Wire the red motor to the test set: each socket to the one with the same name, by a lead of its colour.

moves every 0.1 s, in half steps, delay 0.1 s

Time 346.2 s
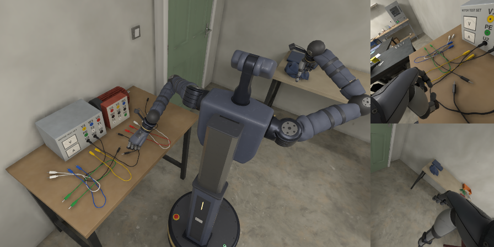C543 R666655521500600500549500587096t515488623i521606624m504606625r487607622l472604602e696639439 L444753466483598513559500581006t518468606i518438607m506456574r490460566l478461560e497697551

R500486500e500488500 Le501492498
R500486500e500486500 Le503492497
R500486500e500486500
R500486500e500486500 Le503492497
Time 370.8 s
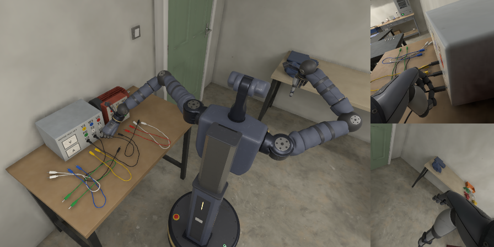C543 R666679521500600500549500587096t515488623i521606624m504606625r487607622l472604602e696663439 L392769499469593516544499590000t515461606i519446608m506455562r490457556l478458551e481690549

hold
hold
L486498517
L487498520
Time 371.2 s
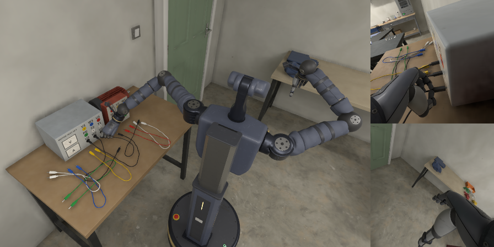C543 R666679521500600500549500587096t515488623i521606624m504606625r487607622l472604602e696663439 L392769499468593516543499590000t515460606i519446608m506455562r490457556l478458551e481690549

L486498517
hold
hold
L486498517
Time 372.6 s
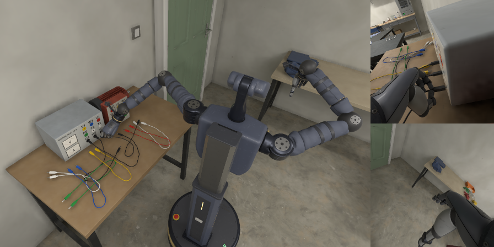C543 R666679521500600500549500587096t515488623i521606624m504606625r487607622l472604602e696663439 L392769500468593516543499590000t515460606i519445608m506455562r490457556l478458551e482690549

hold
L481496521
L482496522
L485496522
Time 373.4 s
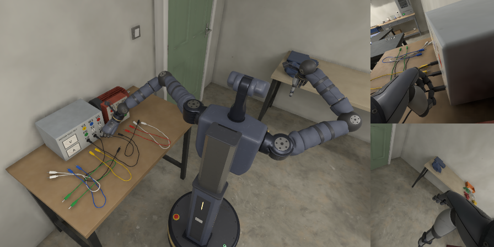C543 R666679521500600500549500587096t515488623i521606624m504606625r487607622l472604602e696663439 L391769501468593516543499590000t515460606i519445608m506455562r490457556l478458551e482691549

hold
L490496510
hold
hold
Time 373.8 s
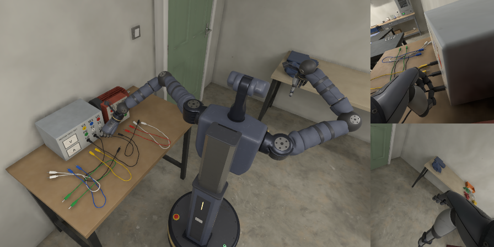C543 R666679521500600500549500587096t515488623i521606624m504606625r487607622l472604602e696663439 L391769502468593516543499590000t515460606i519446608m506455562r490457556l478458551e482691549

L492496507
hold
hold
L489496504
L486494502
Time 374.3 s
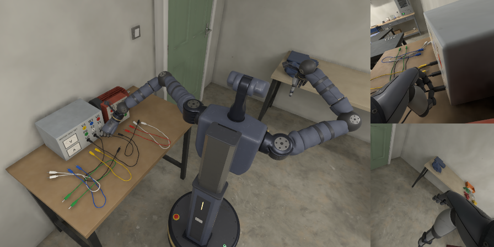C543 R666679521500600500549500587096t515488623i521606624m504606625r487607622l472604602e696663439 L391769502468593516543499590000t515460606i519446608m506455562r490457556l478458551e482691549

L486492502
L486492502
L488492503
L489494504
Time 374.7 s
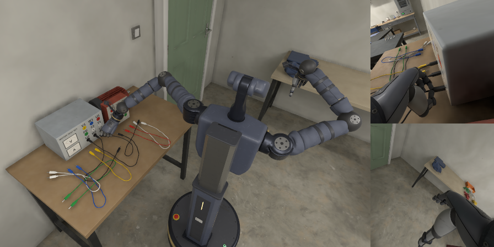C543 R666679521500600500549500587096t515488623i521606624m504606625r487607622l472604602e696663439 L391769502469594516543499590000t515460606i519446608m506455562r490457556l478458551e482691549

L489498501
L487498500
L487496497
L485494496
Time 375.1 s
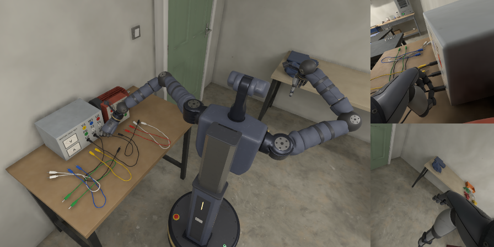C543 R666679521500600500549500587096t515488623i521606624m504606625r487607622l472604602e696663439 L390769503468593516543499590000t515460606i519446608m506455562r490457556l478458551e482692549

L487494497
L490494500
hold
hold
hold
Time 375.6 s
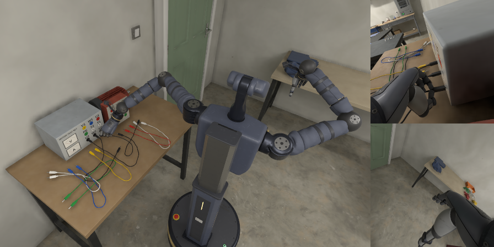C543 R666679521500600500549500587096t515488623i521606624m504606625r487607622l472604602e696663439 L390769503468593516543499590000t515460606i519446608m506455562r490457556l478458551e482692549

L495496503499498502500
L497498507
L495500509500498500500
L490498510502498501500
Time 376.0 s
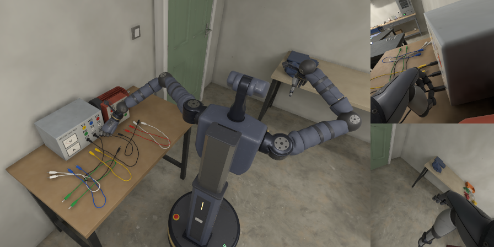C543 R666679521500600500549500587096t515488623i521606624m504606625r487607622l472604602e696663439 L390769503468593515542500591000t515460606i519446608m506455562r490457556l478458551e483693550

L488498511502498501500
L487498510
L487498510499500502500
hold
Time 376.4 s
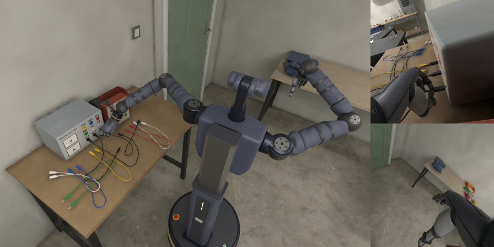C543 R666679521500600500549500587096t515488623i521606624m504606625r487607622l472604602e696663439 L390769504467593515540499592000t515460606i519446608m506455562r490457556l478458551e483695550

hold
hold
L496498502500504500500t507474478
L501500496500506500500t506478483i505523483m500500502r500500501l500500501
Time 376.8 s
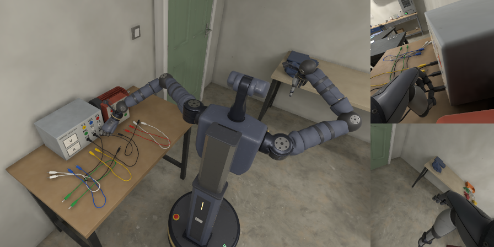C543 R666679521500600500549500587096t515488623i521606624m504606625r487607622l472604602e696663439 L390769504467593515540499591000t515460606i519446608m506455562r490457556l478458551e483694550

L502500494t504491494i502510493m500501506r500503503l501502503
L504498495500502500500t503504499i500496499m500503507r500503506l501502505
L503498497t502508500i499491500m500499507r500501505l500501504
Lt501508501i498491501m500500506r500500504l500501503
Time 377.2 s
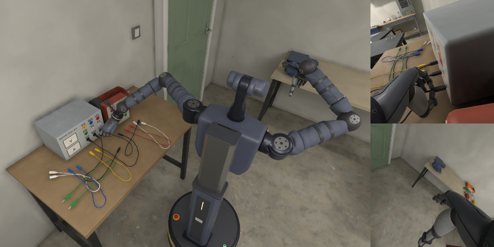C543 R666679521500600500549500587096t515488623i521606624m504606625r487607622l472604602e696663439 L390769504468593516542499591000t518464606i519442607m506457570r490460561l479460556e483693550

Lt500506501i498494501l500500502
Lt500501500i499499500r500500502
Re499500502 L501492498m500500501r500500502l500500502e500488500
L507480495r500500502
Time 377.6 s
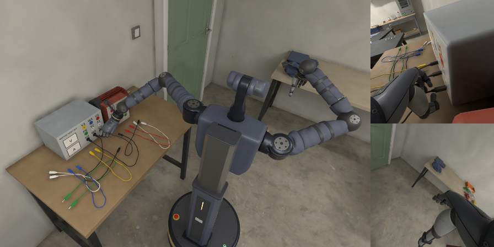C543 R666679522500600500549500587096t515488623i521606624m504606625r487607622l472604602e696664439 L390769503467593516542499591007t518469606i518437608m506457574r490460564l478461558e483692550

L522470492498502499500r500500502
L542468493498504499500l501500501
L561474508498506496500
L574484536497508495500
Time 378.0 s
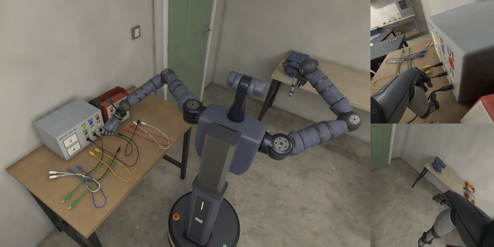C543 R666679521500600500549500587096t515488623i521606624m504606625r487607622l472604602e696664439 L396763502469594516544500590006t518468606i518437608m506457574r490460566l479461559e486687551

L580492559495512493500
L581496568495512491500e591492527
L580498569495512491500e593498521
L577498570493512492500e601504517
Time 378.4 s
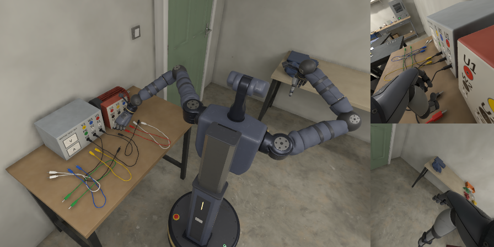C543 R666679522500600500549500587096t515488623i521606624m504606625r487607622l472604602e696663439 L416761516476596515552500585006t518468606i518437608m506457574r490460566l479461559e509683558

L577504570493512492500
L574514567496510492500
L565528557498508493500
L547540543498506496500
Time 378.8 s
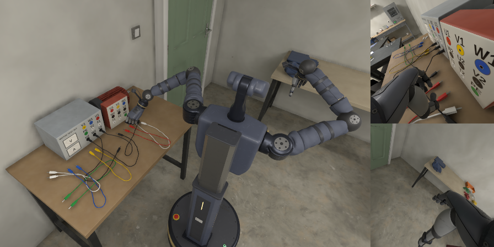C543 R666679521500600500549500587096t515488623i521606624m504606625r487607622l472604602e696664439 L432764530481597513558500581006t518468606i518437608m506457574r490460566l479461559e528688560

L530542529498504496500e531520499
L519534518
L511520509
L505508504
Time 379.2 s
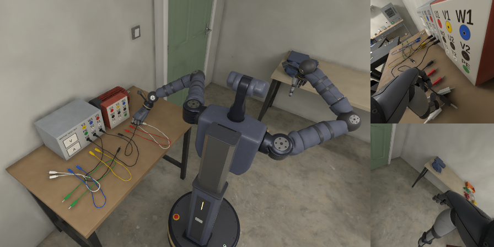C543 R666679521500600500549500587096t515488623i521606624m504606625r487607622l472604602e696664439 L437772534483598512560500580006t518468606i518437608m506457574r490460566l479461559e533692559

hold
L498500499
hold
L498500499500504500500
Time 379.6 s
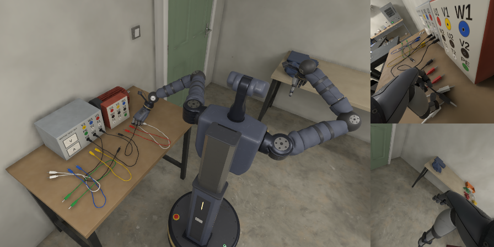C543 R666679521500600500549500587096t515488623i521606624m504606625r487607622l472604602e696664439 L437772535483598512560500580006t518468606i518437608m506457574r490460566l479461559e533692559

L498498499500510500500
L498500499500516500500
L498500499500522500500
L497500497500526500500
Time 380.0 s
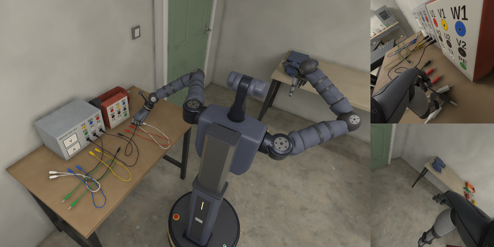C543 R666679521500600500549500587096t515488623i521606624m504606625r487607622l472604602e696664439 L437772535485598514567500575006t518468606i518437608m506457574r490460566l479461559e531689560

L496500499500528500500e451430494
L498500496500526500500e468462495
L498500493498530499500e510534503
L495500496500536500500
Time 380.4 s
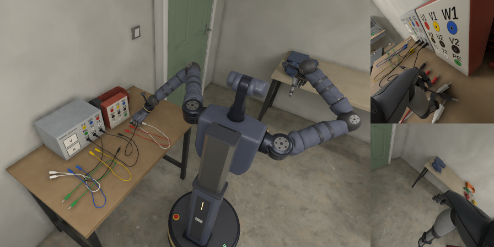C543 R666679521500600500549500587096t515488623i521606624m504606625r487607622l472604602e696664439 L436772534488598517580499560006t518468606i518437608m506457574r490460566l479461559e524678559

L494500501500540500500
L494500501500540500500
L494498498502540501500
L495500496502538501500
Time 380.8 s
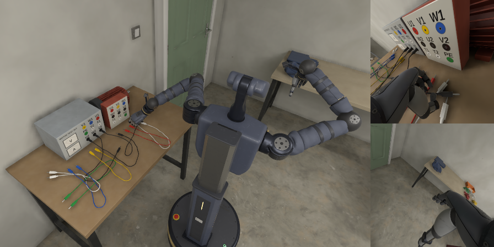C543 R666679521500600500549500587096t515488623i521606624m504606625r487607622l472604602e696664439 L435772534494598519595500532006t518468606i518437608m506457574r490460566l479461559e532701559

L495500496500534500500
L497498497500528500500
L498498499500520500500
L498500499500514500500
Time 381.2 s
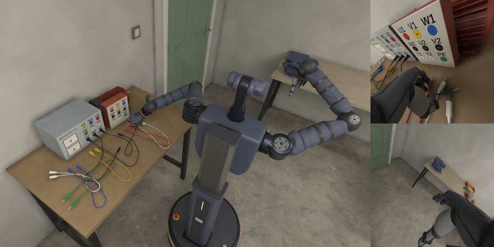C543 R666679521500600500549500587096t515488623i521606624m504606625r487607622l472604602e696664439 L435772533498598520599500511006t518468606i518437608m506457574r490460566l479461559e530711558

hold
hold
hold
L502494501501496498500
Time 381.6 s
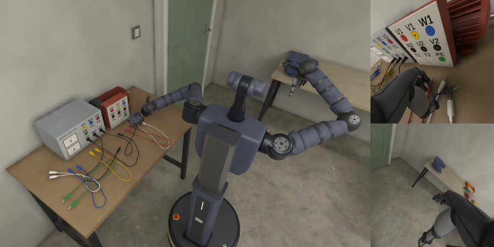C543 R666679521500600500549500587096t515488623i521606624m504606625r487607622l472604602e696664439 L434772533498598520600500508006t518468606i518437608m506457574r490460566l479461559e529712557

L504488501501490498500
L512486502500480500500
L519486502500474500500
L522486505500470500500
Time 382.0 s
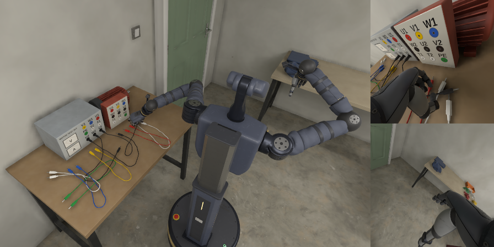C543 R666679521500600500549500587096t515488623i521606624m504606625r487607622l472604602e696664439 L437769534496598521598499521006t518468606i518437608m506457574r490460566l479461559e533705558

L520490503500466500500
L520496503500462500500
L519498502500462500500
L517498504497464500500
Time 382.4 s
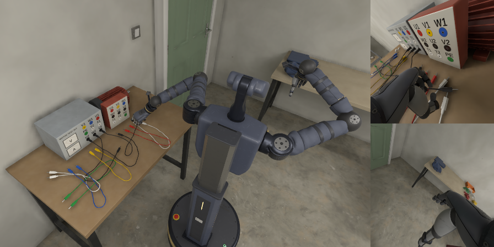C543 R666679521500600500549500587096t515488623i521606624m504606625r487607622l472604602e696664439 L441768534491598519589499546006t518468606i518437608m506457574r490460566l479461559e536689559

L517498504498464499500e466390491
L518500507500468500500e482432491
L513500506500470500500e520502498
L515500504500470500500
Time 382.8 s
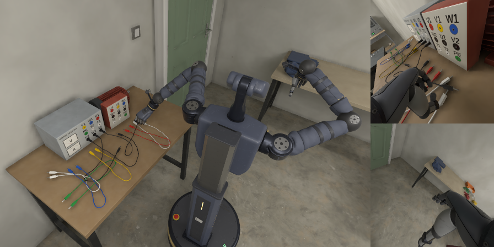C543 R666679521500600500549500587096t515488623i521606624m504606625r487607622l472604602e696664439 L444768535487598517577499564006t518468606i518437608m506457574r490460566l479461559e533675558

L519502502500466500500
L520504503500462500500e541560497
L519504502500462500500e527548496
L517506501500464500500e518540497
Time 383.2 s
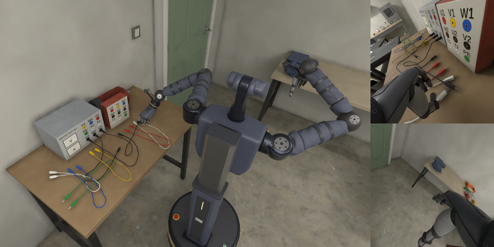C543 R666679521500600500549500587096t515488623i521606624m504606625r487607622l472604602e696664439 L448768536483598512556499583006t518468606i518437608m506457574r490460566l479461559e544689557

L520510503500468500500e517538495
L523514506500474500500e514528496
L517516504500482500500
L510514503500490500500
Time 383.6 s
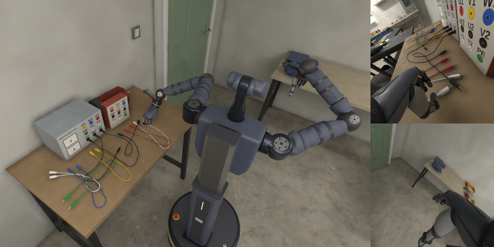C543 R666679521500600500549500587096t515488623i521606624m504606625r487607622l472604602e696664439 L452771536481598509540500592006t518468606i518437608m506457574r490460566l479461559e547694556

hold
hold
hold
L494508501500498500500
L489518504500496500500
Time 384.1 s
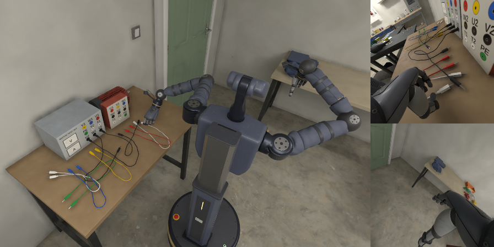C543 R666679521500600500549500587096t515488623i521606624m504606625r487607622l472604602e696664439 L453772537481598508537500593006t518468606i518437608m506457574r490460566l479461559e547697556

L489526504498496499500
L489528504
L494524501500498500500
L499518502
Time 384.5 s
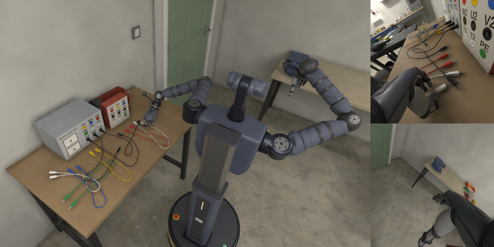C543 R666679521500600500549500587096t515488623i521606624m504606625r487607622l472604602e696664439 L451777537481598507535500594006t518468606i518437608m506457574r490460566l479461559e544701557

L500510500
hold
hold
hold
Lt500495500i501505500
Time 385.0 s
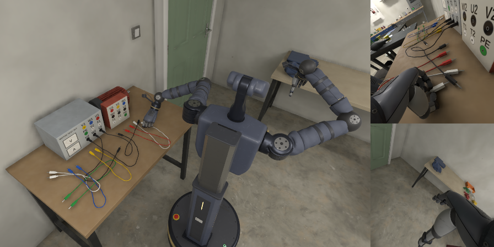C543 R666679521500600500549500587096t515488623i521606624m504606625r487607622l472604602e696664439 L450779538481598507534500594006t518468606i518437608m506457574r490460566l479461559e544702557

hold
Li501505500
Li500505500
Li500505500
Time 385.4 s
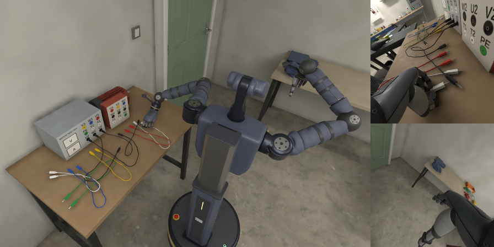C543 R666679521500600500549500587096t515488623i521606624m504606625r487607622l472604602e696664439 L450779538481598507534500594000t518464606i519443608m506457574r490460566l479461559e544702557

Lt500501500i499500500
Lt500498498i501503498m500500499r500500499l500500499
Lt501492495i502508495m500500497r500500497l500500497
Lt501488493i502512492
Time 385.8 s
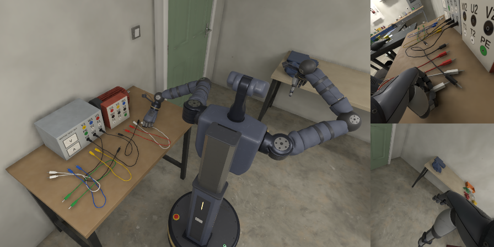C543 R666679521500600500549500587096t515488623i521606624m504606625r487607622l472604602e696664439 L450779538481598507534500594000t518464605i519445607m507457574r490460565l479461559e544702557

Lt501488494i502512493m500500497r500500497l501500497
L508498496t501492497i500508496m500500497r500500497
L518494491t501496499i499505498m500500497l501499498e514482498
L534490483m500500497r500500497l500500498e528478494
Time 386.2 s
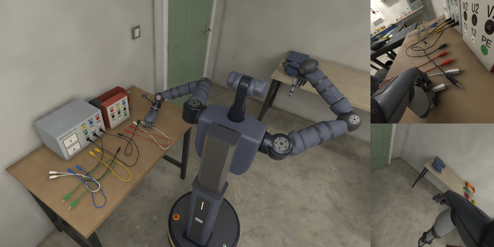C543 R666679521500600500549500587096t515488623i521606624m504606625r487607622l472604602e696664439 L451779537481598507534500594000t517463605i519447607m507457569r491460561l479461555e544702557

L550486476t501495498i501506497m500500497l500500498
L558474472m500500497r499500497l500500498
L555458473
Re499500502 L530442473501500498500t501493497i501507496m500499497r500499498l500499498e530448488
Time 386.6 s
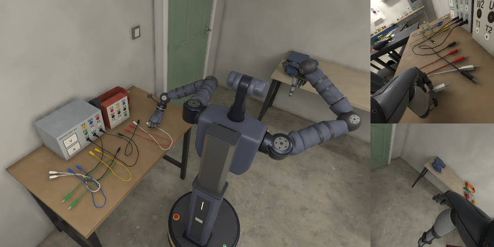C543 R666679521500600500549500587096t515488623i521606624m504606625r487607622l472604602e696663439 L462775532481598507535500594000t517463606i519446608m507457566r490460558l479460553e553697554

L488430473504502498500t501494498i501506497e485438503
L448440466507504495500l500499499e442436521
L420466456507504495500t501494497m500499499r499499499e399450530
L406484448508504496500l500499500
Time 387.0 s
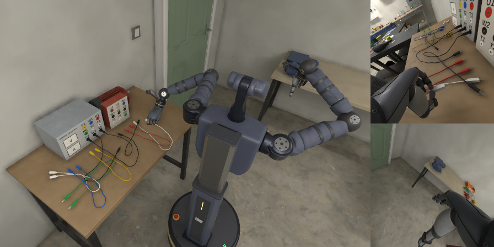C543 R666679521500600500549500587096t515488623i521606624m504606625r487607622l472604602e696664439 L458762526483598511536495593000t517463606i519446608m507456563r491459557l479459551e552685554

L403490445508504496500t501493497i501507496r499499499
L405490446507504498500t502492496i502509495r500498499
L405492446507506498500t502490495i502510494e364464491
L406492445507506498500t502489494i502511493e364466478
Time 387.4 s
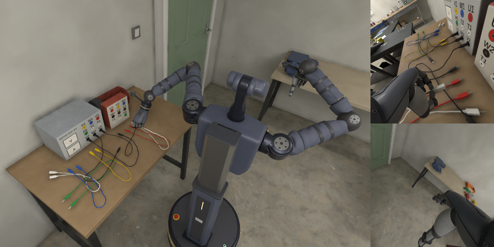C543 R666679521500600500549500587096t515488623i521606624m504606625r487607622l472604602e696664439 L434760513487597518540488591000t518463606i520447608m507455563r490457556l478458551e516674558

L406492445508504496500t501487493i501512492
L407490446507504498500t501488494i501511493
L415492450507504498500t501490495i501509495
L426492458507504498500t502489494i502511494
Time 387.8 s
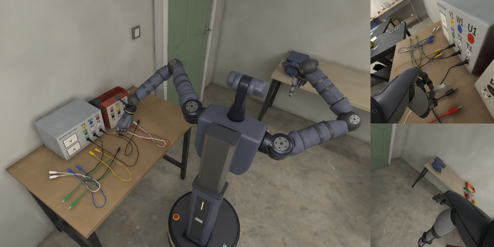C543 R666679521500600500549500587096t515488623i521606624m504606625r487607622l472604602e696664439 L417758503490597523542483589000t517463606i520447608m507455563r490457556l478458551e496672553

L438494466506502499500t502493496i501507496l500500499
L454494474504502501500t501493497
L470496483
L482498491
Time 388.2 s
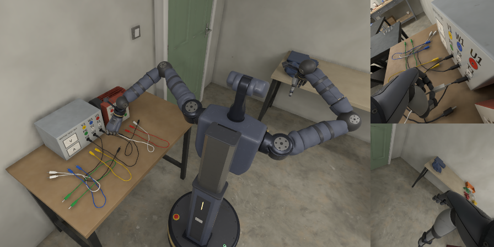C543 R666679521500600500549500587096t515488623i521606624m504606625r487607622l472604602e696664439 L404757496492596527543479588000t517463606i519447608m507455563r490457556l478458550e481674546

L494498495500500500500
hold
hold
hold
L489500507500498497500
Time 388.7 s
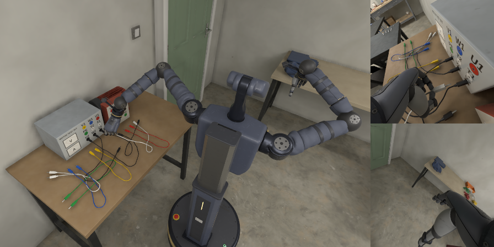C543 R666679521500600500549500587096t515488623i521606624m504606625r487607622l472604602e696664439 L404757495492596527543479588000t517463606i519447608m507455563r490457556l478458550e480674546

L477500515497498495500
L468500521495498491500
L466500524495498491500
L468500521495498493500t502492496l500500501
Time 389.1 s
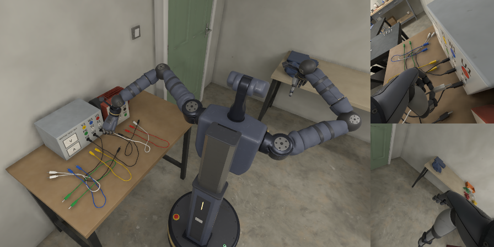C543 R666679521500600500549500587096t515488623i521606624m504606625r487607622l472604602e696663439 L400757498495597525542479589000t517463606i519447608m507455563r490457556l478458550e478677545

L472498519t502491496i502508496
L480498512
L487500510e492498494
Lt502493496i498506496l501500500
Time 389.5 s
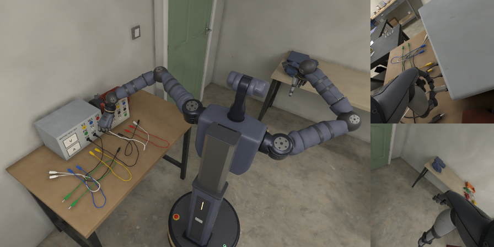C543 R666679521500600500549500587096t515488623i521606624m504606625r487607622l472604602e696664439 L394757502498597522540480589000t517463607i523448608m507455563r490457556l478458551e476681544

L494498508502500501500t502491495i497508495
L495498506t502490495i498509494
Lt503488494i501511493
Lt504487493i502512492
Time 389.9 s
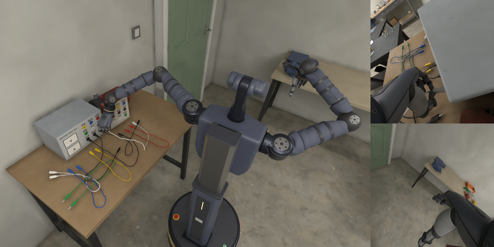C543 R666679521500600500549500587096t515488623i521606624m504606625r487607622l472604602e696664439 L393757502498597523540480590000t515462606i520447608m507455563r490457556l478458551e475680544

L501500498t504486492i502513491
L507500495t505485491i503514490
L516500490t504487493i502512493
L524500486t503491495i501508495
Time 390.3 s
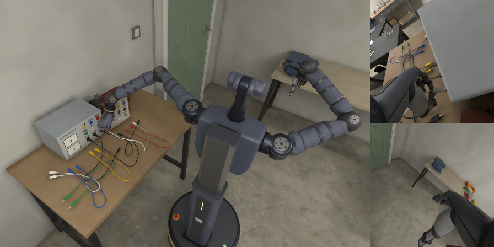C543 R666679521500600500549500587096t515488623i521606624m504606625r487607622l472604602e696664439 L394757502498597523540480589000t515462606i519448608m507455563r490457556l478458551e476679544

L529498483t503493496i501507496
L529498480
L525500482
L521500486
